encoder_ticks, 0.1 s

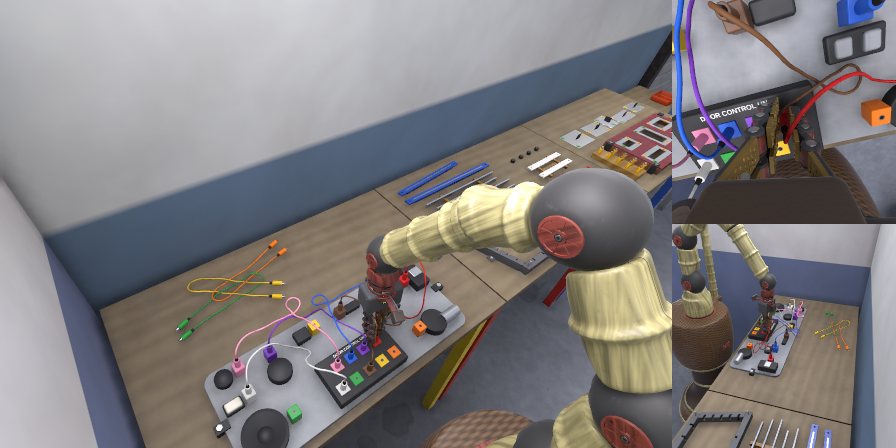R joints -11 1 35 110 0 38 10, 439 83 892, -6 -1 -100, 2 -100 1, 14. Torso joints 176. Base. Camera 31 411 1755, 64 -31 -70, -38 -92 6
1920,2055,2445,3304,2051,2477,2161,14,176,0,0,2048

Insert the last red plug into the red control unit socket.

1920,2052,2446,3307,2050,2473,2163,22,176,0,0,2048
